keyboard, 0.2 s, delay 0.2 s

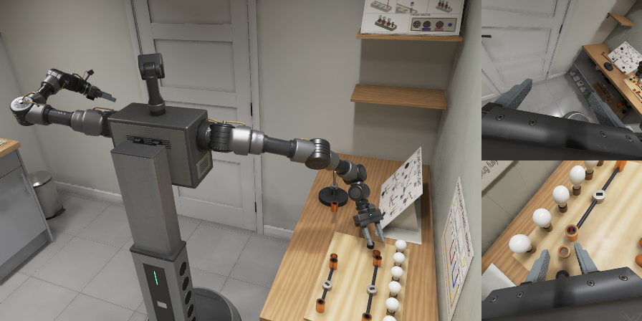R 501 1102 1196, 24 74 -63, -94 0 -35, 48. L -711 667 1874, 76 56 34, 49 -13 -86, 110. Base. Camera 1186, -3 50 87, 100 5 0

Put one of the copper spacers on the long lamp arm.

R> d1 f23 s3
